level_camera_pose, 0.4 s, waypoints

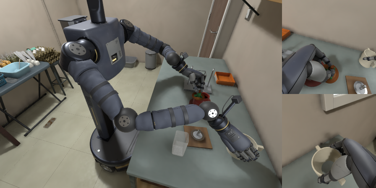R 409 510 289, 61 77 21, 33 0 -94, 84, tips 15 -1 125, 21 100 126, 4 96 126, -12 94 121, -27 94 107. L 306 444 562, 15 67 -73, -98 1 -20, 1, tips 15 -34 124, 16 -57 125, 7 -45 64, -10 -42 57, -22 -42 51. Base. Camera 1428, -1 64 77, 100 2 0
R602628322561577521533500406084t500500500i500500500m500500500r500500500l500500500 L577611391515567427402501480001t500500500i500500500m500500500r500500500l500500500 B500500500

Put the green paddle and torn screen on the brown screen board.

R602627322561577521533500406070t500526501i499484504m500488499l499501500 L564627380506567426400500492000t501492498i501508497r501500501
